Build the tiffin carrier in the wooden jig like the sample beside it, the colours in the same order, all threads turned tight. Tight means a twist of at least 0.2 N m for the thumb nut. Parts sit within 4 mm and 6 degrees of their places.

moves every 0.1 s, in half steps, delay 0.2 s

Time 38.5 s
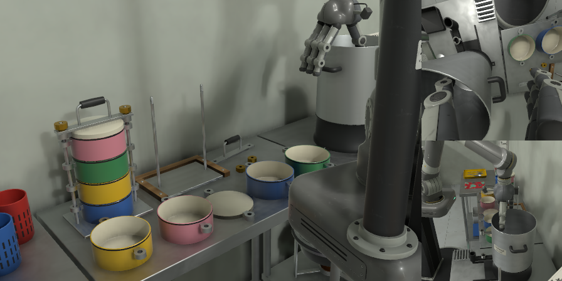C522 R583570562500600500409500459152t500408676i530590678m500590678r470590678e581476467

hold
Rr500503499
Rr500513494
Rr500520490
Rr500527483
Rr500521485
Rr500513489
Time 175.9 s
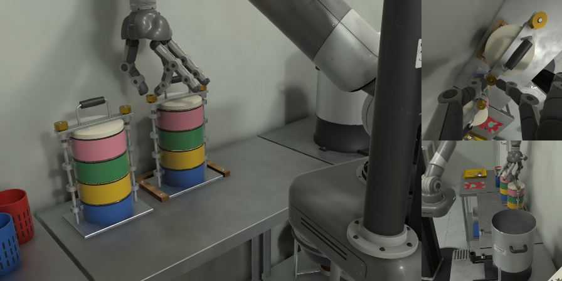C522 R460569515500600500597500477016t500479676i530625657m500518678r470624657e508493428

R501510498500584500500
R498508499500610500500
R500506500500614500500
R500506500500614500500t500501500m500497499
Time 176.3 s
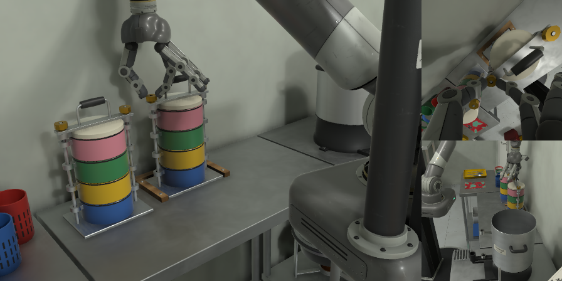C522 R460571514500600500598500479017t500478676i530625657m500519678r470624657e507493428

R500506500500614500500t500504499i500498502m500493498r500497503e452560479
R500506500500612500500i500495504m500492498r500494505
R499504502500612500500i500494505r500493506
R499500502500614500500t500504499i500495504r500492506
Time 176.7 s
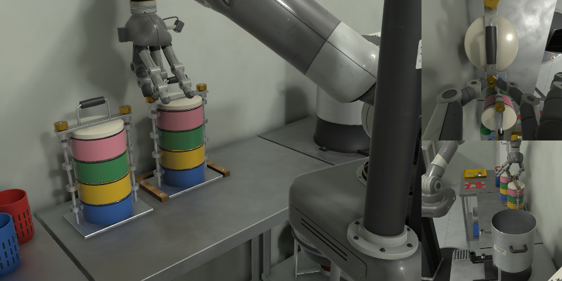C522 R460571514500600500548500412017t500478675i530624657m500519678r470624657e498504423

R499496502500578500500i500493505r500492506
R500488500500490500500m500492497r500493505
R502486501500418500500i500493505r500494504
R502492501500394500500t500503499i500492505r500494504
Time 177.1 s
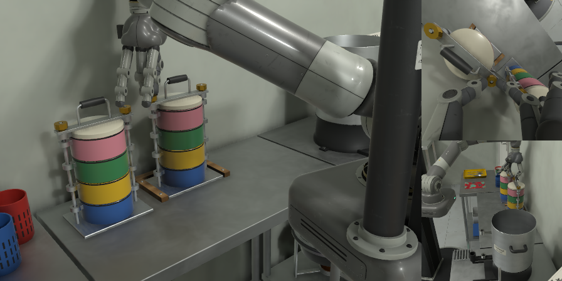C522 R460571514500600501476501403016t500479675i530617663m500519678r470615665e491515421

R499500502500392500500t500497501i500512491m500505502r500514489
R500502500500390500500r500515489
R500498500500390500500r500513490
R500498500500390500500
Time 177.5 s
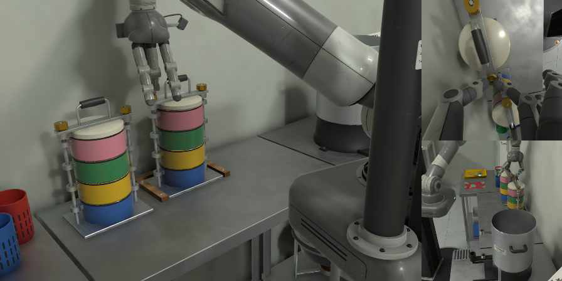C522 R460569514500600500537500407006t500482674i530610668m500512676r470609669e498503423

R500500500500390500500e534464520
R500508500500392500500
R500512500500428500500
R502512501500514500500
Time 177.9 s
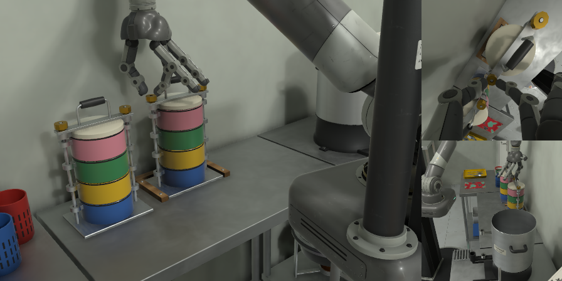C522 R460569515500600500597500477016t500479676i530624657m500518678r470625657e507493428

R500510500500584500500
R498508499500610500500
R500506500500614500500t500501500
R500506500500614500500
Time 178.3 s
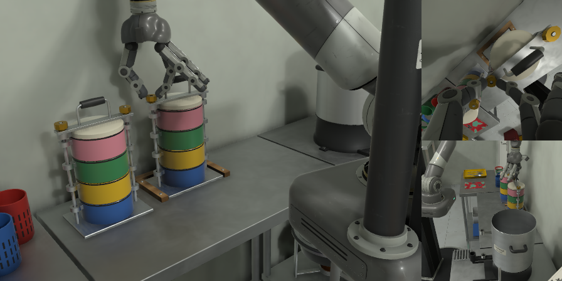C522 R460571515500600500598500479018t500478676i530624657m500520678r470625657e507493428

R498506499500614500500m500498500
R498504499500614500500
R498504499500612500500m500497499e454566485
R498500499500612500500m500496499
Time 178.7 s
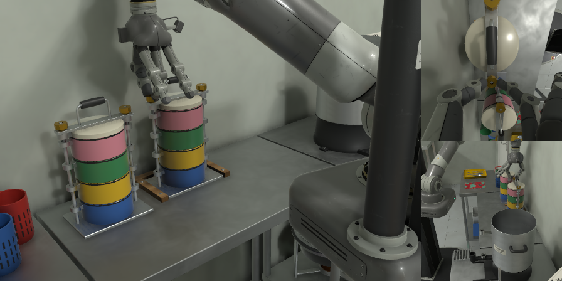C522 R460571515500600500548500412019t500478676i530625657m500521678r470625657e498503423

R497494501500576500500t500502500
R499488502500490500500m500496499
R502486501500420500500t500502500m500496499
R503492499500394500500
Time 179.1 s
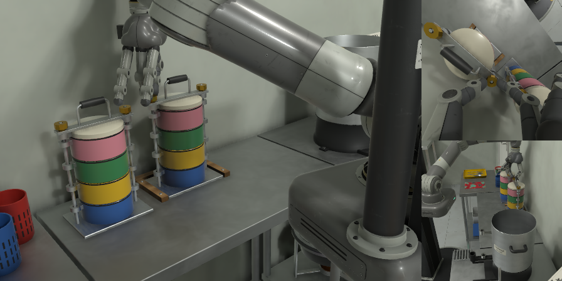C522 R460571514500600500476501403019t500478676i530625657m500520678r470625657e490515421

R500500500500390500500t500499500m500501500
R500502500500390500500
R500498500500392500500
R500496500500392500500e537460520
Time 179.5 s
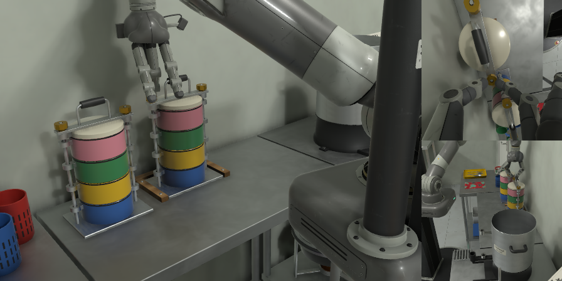C522 R460569515500600500547500412014t500480676i530625657m500517678r470625657e498503423

R500500500500390500500
R500508500500390500500
R502512501500426500500
R500512500500514500500
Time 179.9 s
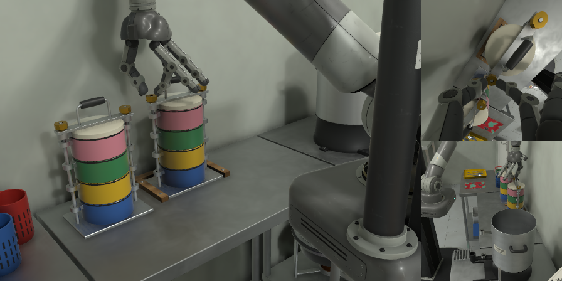C522 R460569515500600500597500477016t500479676i530625657m500519678r470625657e507493428

R498510499500584500500
R498508499500610500500
R500506500500614500500e453548473
R498506499500614500500t500501500
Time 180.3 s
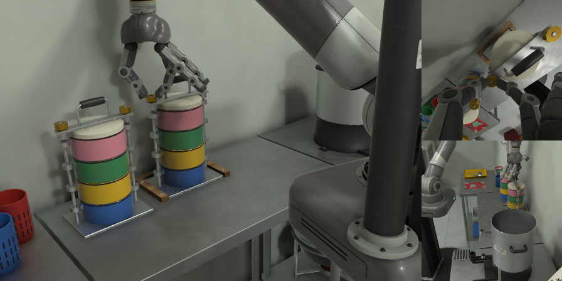C522 R460571515500600500598500479018t500479676i530625657m500520678r470625657e507493428

R498506499500614500500
R498506499500614500500m500497500
R498504499500612500500
R498500499500612500500
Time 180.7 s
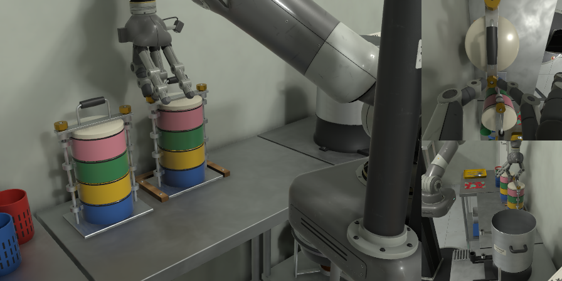C522 R460571515500600500548500412019t500479676i530625657m500521678r470625657e498504423

R497494501500578500500m500496500e471548498
R497488501500490500500t500502500
R500488500500418500500m500495499
R504492502499394502500t500501500
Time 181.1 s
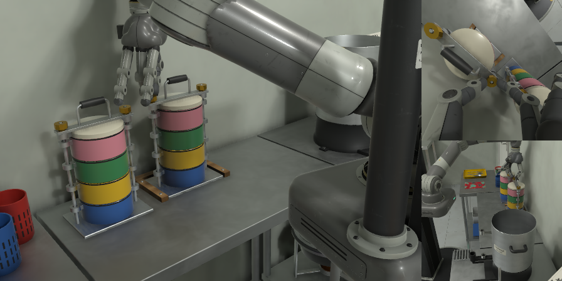C522 R460571515501600500476501403019t500478676i530625657m500521679r470625657e490515421

R500500500500392500500t500499500m500500499
R500502500500390500500t500499500m500502500
R500498500500390500500
R502496501500390500500
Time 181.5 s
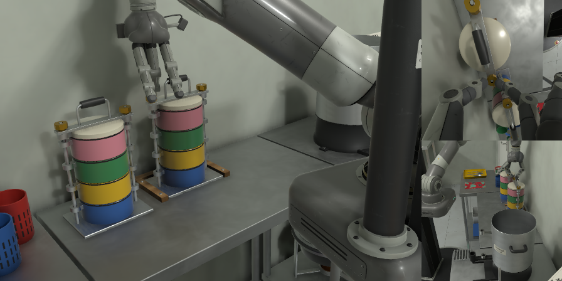C522 R460570515500600500546500411013t500480676i530625657m500517678r470625657e498504423

R500500500500392500500
R500508500500392500500
R500512500500426500500
R500510500500514500500e489510492
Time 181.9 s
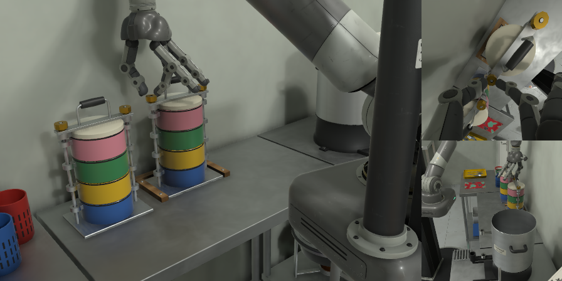C522 R460570515500600500597500477016t500479676i530625657m500518678r470625657e507493429

R500510500500584500500e464534474
R498510499500610500500
R498508499500614500500
R498508499500614500500t500501500
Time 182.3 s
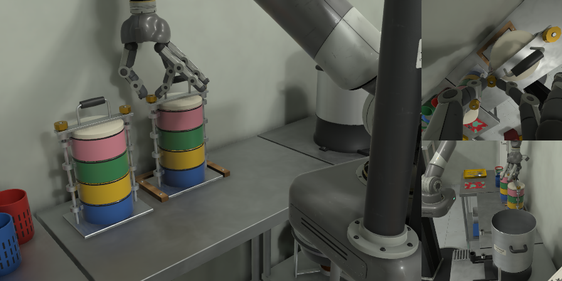C522 R460571515500600500599500489017t500479676i530625657m500519678r470625657e507494428

R498506499500614500500
R498506499500614500500
R498504499500612500500m500497500
R498500499500612500500
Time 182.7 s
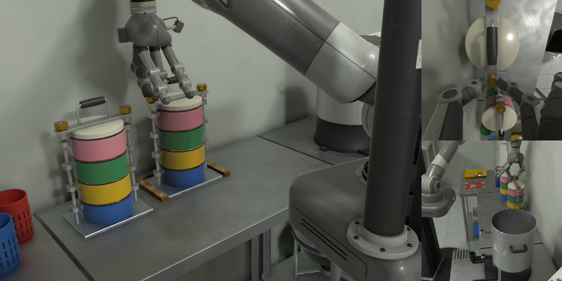C522 R460571515500600500548500412019t500479676i530625657m500521678r470625657e498504423

R497496501500578500500e472548497
R497490501500490500500m500496499
R500486500500436500500
R502488501499454502500m500496499
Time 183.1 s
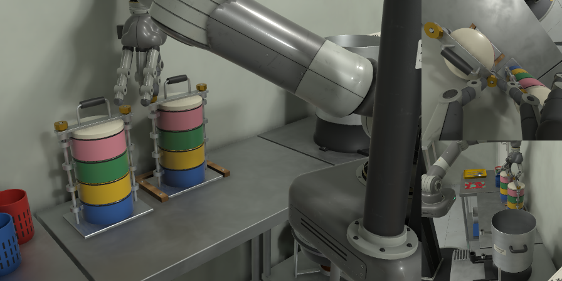C522 R460571515501600500476501403019t500478676i530625657m500521679r470625657e490515422

Rm500500499
Rm500501500
hold
R501500498500484500500
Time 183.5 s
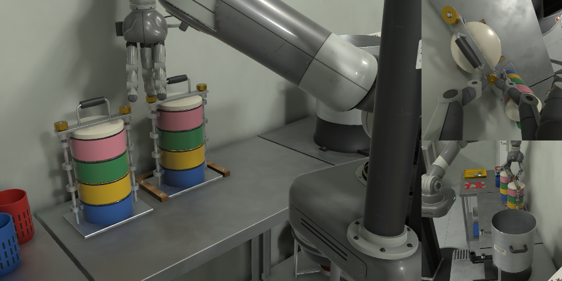C522 R460569515500600500507500400014t500479676i530625657m500517678r470625657e494510423

R502502496500440500500
R504500497500404500500
R503498499500392500500
R500500500500390500500
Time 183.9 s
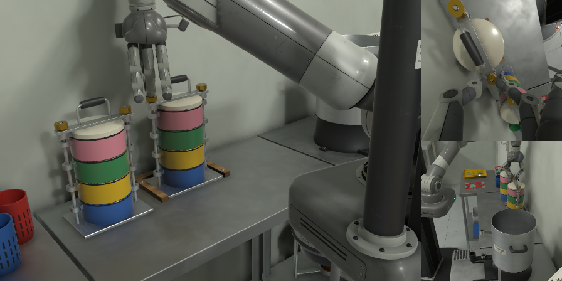C522 R460569514500600500527500404015t500479676i530625657m500518678r470625657e496507423

R500500500502390501500
R502500501502392501500
R502506501500392500500
R499512502500426500500
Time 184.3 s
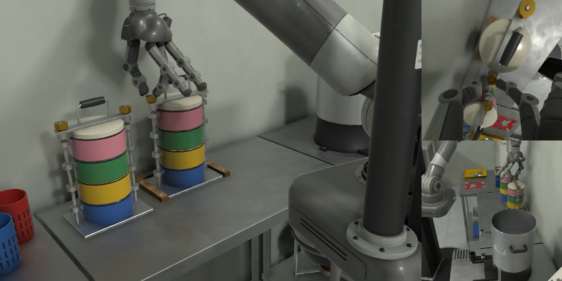C522 R460569514500600500590500457015t500479676i530625657m500518678r470625657e505495427

R500512500500514500500e487512491
R501510498500584500500
R498510499500610500500m500501500
R500508500500614500500t500499500
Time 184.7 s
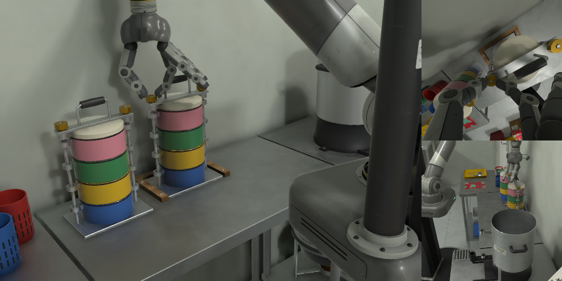C522 R460571515500600500600500498016t500479676i530625657m500518678r470625657e509492429

R500508500501614498500
R500508500499614497500m500499500
R500506500498614499500
R502504501500614500500t500500501
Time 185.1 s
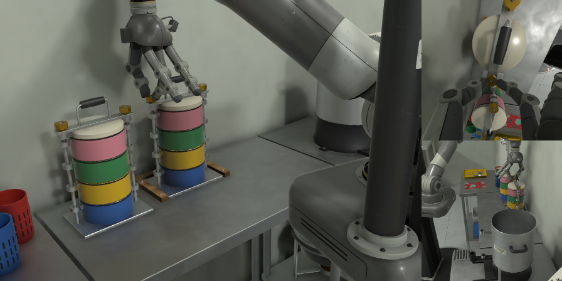C522 R460571514500600501566501425017t500479675i530625657m500520678r470625657e500501424

R500502500500614500500
R500496500500576500500m500498500e470550498
R500490500500490500500
R500486500500420500500
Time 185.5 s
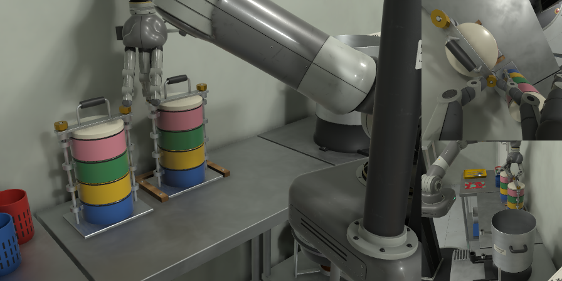C522 R460571514500600501486501401019t500478676i530625657m500520678r470625657e491513421

R502490501500394500500t500501500
R502500501498390499500
R500502500498390499500m500501500
R500498500500390500500
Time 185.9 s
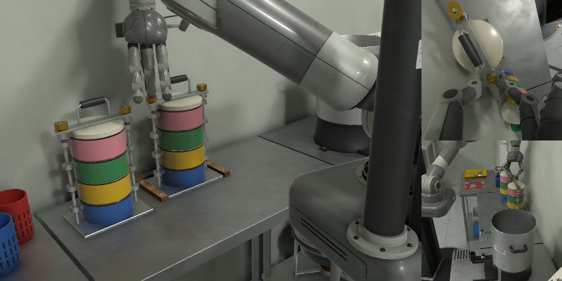C522 R460569514500600501526501404016t500479676i530625657m500518678r470625657e495507422

R500496500502390501500
R500500500500392500500
R500508500500392500500
R502512501500426500500
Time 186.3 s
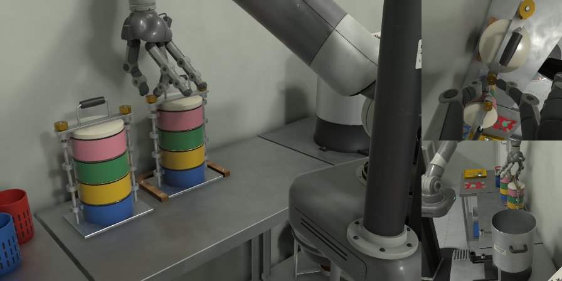C522 R460569514500600500590500457017t500479676i530625657m500519678r470625657e505495427

R501512498500514500500e489510492
R498510499500584500500m500499500e463534476
R498508499500610500500t500500499m500499500e458544473
R500506500500614500500e457548475
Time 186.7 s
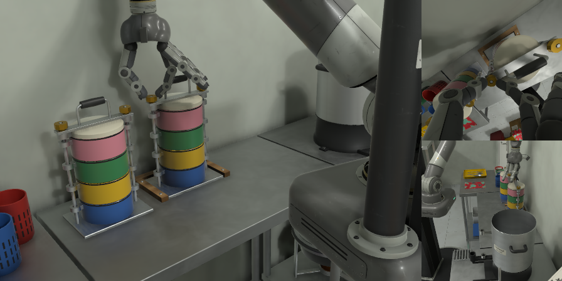C522 R460571514500600500600500498017t500479676i530625657m500519678r470625657e509492429

R500506500500614500500
R500506500500614500500t500501500m500497500
R500504500500612500500t500502500
R500504500500612500500
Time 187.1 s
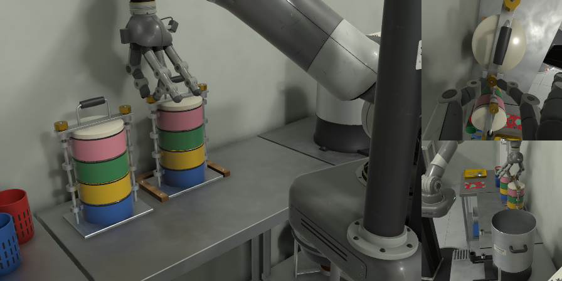C522 R460572514500600500565500424019t500478676i530625657m500520678r470625657e500501424

R500500500500612500500m500497499
R500494500500578500500t500503500m500496499
R500488500500492500500e501496503
R500486500500420500500
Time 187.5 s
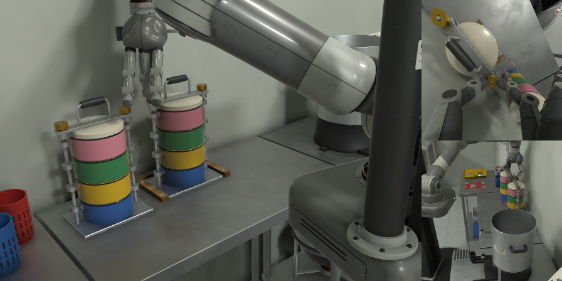C522 R460571514500600501497501400019t500478676i530625657m500520679r470625657e491514421

R502494501500394500500m500498499
R500500500500390500500t500499500m500501500
R500500500500390500500m500502500
R500498500500390500500
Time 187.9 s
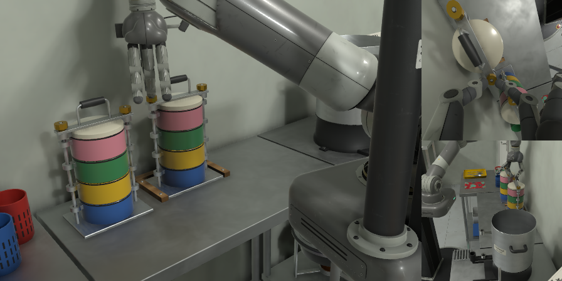C522 R460570514500600500526500404013t500480676i530625657m500517678r470625657e495507422

R500498500500390500500
R500500500500392500500
R500508500500392500500
R502512501500426500500
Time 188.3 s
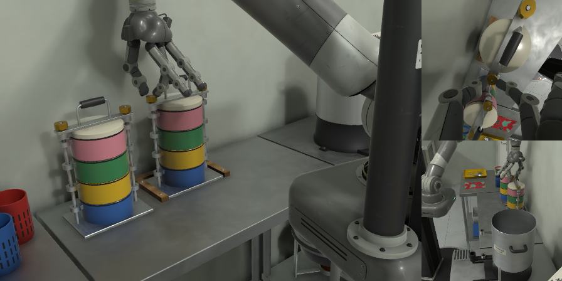C522 R460570514500600500590500457016t500479676i530625657m500518678r470625657e505496427

R502512501500514500500
R500510500500586500500e463534476
R498510499500610500500m500501501
R498508499500612500500
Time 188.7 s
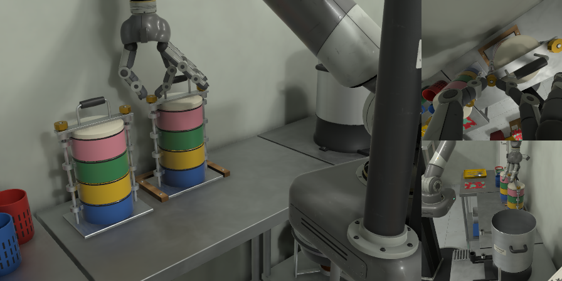C522 R460571515500600500600500498016t500479676i530625657m500518677r470625657e509491430

R498506499500614500500t500501500
R498506499500614500500
R498506499500614500500m500498500
R500504500500614500500m500497500
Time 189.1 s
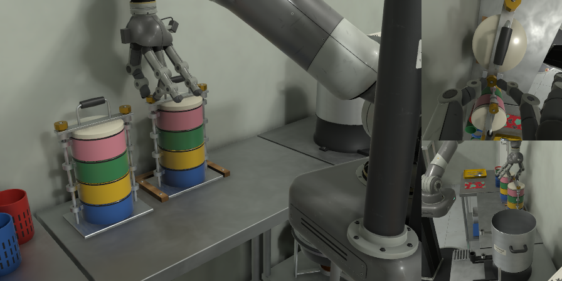C522 R460571514500600500566500425019t500478676i530625657m500521678r470625657e500501424

R500500500498612499500
R498496499498576499500e470550500
R499490502500492500500t500502499m500496499
R500486500500420500500
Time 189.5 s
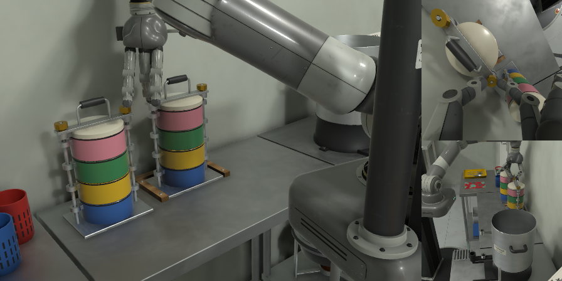C522 R460571514500600500486500401019t500478676i530625657m500520679r470625657e491513421

R503490499500394500500
R500500500500390500500m500500499
R498502499500390500500t500500501m500501500
R500498500500390500500
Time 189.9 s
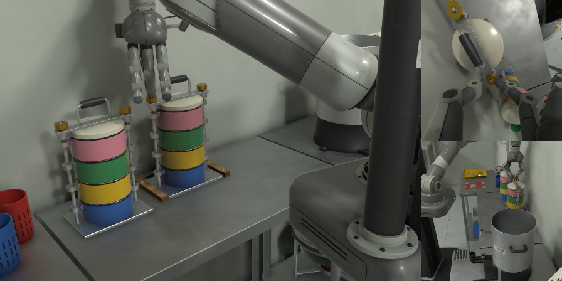C522 R460570515500600500526500403014t500480675i530625657m500517678r470625657e495507422

R502498501500390500500
R501500503500392500500m500501500
R500508500500392500500
R500512500500426500500
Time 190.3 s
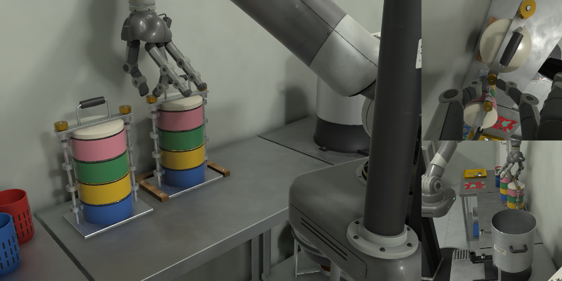C522 R460570515500600500590500457015t500479676i530625657m500518678r470625657e504496427

R500512500500512500500
R500512500500584500500e465534477
R499510497500612500500t500500499m500501501
R499510497500614500500
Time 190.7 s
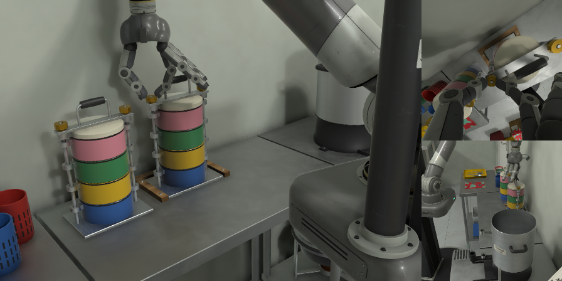C522 R460571515500600500600500499015t500479676i530625657m500518677r470625657e509492430

R498510499499614502500m500501502
R496508498500614500500m500502502
R496508498500612500500
R497506501500612500500
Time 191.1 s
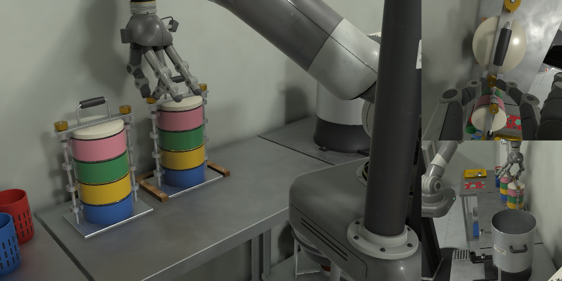C522 R460571515500600500565500424016t500479676i530625657m500518677r470625657e500501424

R500500500500614500500
R500496500500578500500m500498500e471550496
R498490499500490500500m500497499
R500486500499436502500t500501500m500496499
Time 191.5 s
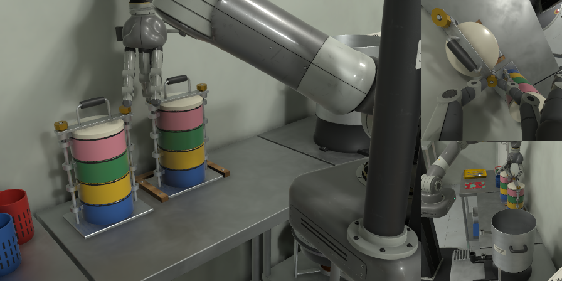C522 R460571515500600500486500401020t500479675i530625657m500522679r470625657e491514422

R502488501499454502500
Rm500499499
hold
hold
